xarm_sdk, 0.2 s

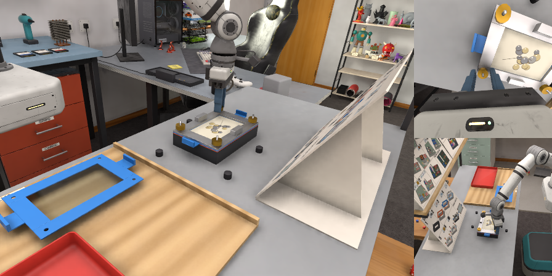R 522 454 61, 0 0 -100, 27 -96 0, 32. Base. Camera 881 -238 369, -44 77 -47, 85 52 6
arm.set_servo_cartesian([522.1, 454.5, 61.0, 179.9, -0.1, 15.8])
arm.set_gripper_position(248)
base.move(0.0, 0.0, 0.0)

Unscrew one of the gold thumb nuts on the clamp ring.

arm.set_servo_cartesian([522.3, 454.6, 60.7, 179.9, -0.1, -13.2])
base.move(0.1, 0.0, 0.0)
